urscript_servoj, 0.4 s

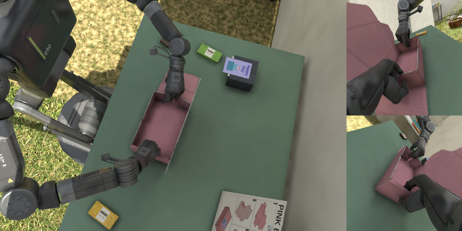R joints 33 50 -55 93 88 -48 -65, 425 -186 48, 17 6 -98, 13 99 8, 3, tips 15 35 123, 23 53 124, 9 54 122, -11 43 56, -22 41 51. L joints 33 34 -55 82 96 -50 -51, 414 62 40, -14 -33 -93, -35 90 -26, 0, tips 16 -36 106, 18 -56 109, 6 -46 62, -10 -43 57, -22 -41 51. Torso joints 378. Base. Camera 544 -383 1153, -7 32 -94, 96 29 3
servoj([0.5813, 0.8642, -0.9595, 1.6277, 1.5344, -0.8359, -1.1284]) # right
rq_move(246) # right
set_thumb([0.015, 0.035, 0.123]) # right
set_index([0.023, 0.053, 0.124]) # right
set_middle([0.009, 0.054, 0.122]) # right
set_ring([-0.011, 0.043, 0.056]) # right
set_little([-0.022, 0.041, 0.051]) # right
servoj([0.5823, 0.5921, -0.9541, 1.4387, 1.6788, -0.8648, -0.8944]) # left
rq_move(255) # left
set_thumb([0.016, -0.036, 0.106]) # left
set_index([0.018, -0.056, 0.109]) # left
set_middle([0.006, -0.046, 0.062]) # left
set_ring([-0.010, -0.043, 0.057]) # left
set_little([-0.022, -0.041, 0.051]) # left
set_torso([0.378])
set_base([0.000, 0.000, 0.0000])

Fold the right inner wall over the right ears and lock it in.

servoj([0.5663, 0.8481, -0.9716, 1.6120, 1.4911, -0.7979, -1.1414]) # right
rq_move(255) # right
set_thumb([0.019, 0.064, 0.110]) # right
set_index([0.021, 0.045, 0.120]) # right
set_middle([0.005, 0.040, 0.113]) # right
servoj([0.5732, 0.5765, -0.9642, 1.4007, 1.6895, -0.8837, -0.9135]) # left
set_thumb([0.017, -0.042, 0.106]) # left
set_index([0.019, -0.054, 0.108]) # left
set_middle([0.006, -0.044, 0.074]) # left
set_ring([-0.010, -0.040, 0.066]) # left
set_little([-0.021, -0.039, 0.060]) # left
